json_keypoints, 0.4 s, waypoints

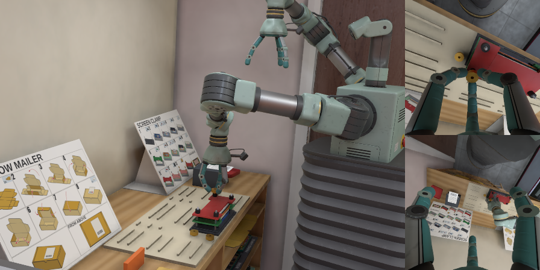R 382 2 512, 0 0 -100, 0 100 0, 142, tips 0 -82 147, 71 41 147, -71 41 147. L 451 219 92, 1 0 -100, -92 40 -1, 22, tips 0 19 146, 17 -10 147, -16 -10 147. Base. Camera -282 1517 577, 51 -84 -20, -85 -53 6
{"right": {"points": [382.1, 1.7, 631.8, 381.5, -79.5, 511.9, 381.9, 82.6, 511.7], "thumb": [0.0, -81.8, 146.7], "index": [70.7, 40.8, 146.7], "middle": [-70.7, 40.8, 146.7]}, "left": {"points": [450.1, 219.5, 212.0, 431.3, 227.9, 91.9, 470.3, 211.0, 92.1], "thumb": [0.0, 19.1, 146.3], "index": [16.9, -9.7, 147.2], "middle": [-16.4, -9.9, 147.0]}, "base": [0.0, 0.0, 0.000]}

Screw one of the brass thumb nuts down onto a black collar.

{"right": {"points": [382.2, 1.7, 631.8, 381.4, -79.5, 511.9, 381.8, 82.6, 511.7]}, "left": {"points": [438.7, 240.1, 234.6, 415.1, 235.7, 114.6, 463.1, 244.7, 114.7], "thumb": [0.0, 22.2, 146.4], "index": [19.0, -10.7, 146.7], "middle": [-18.9, -11.4, 146.5]}, "base": [0.1, 0.1, 0.000]}
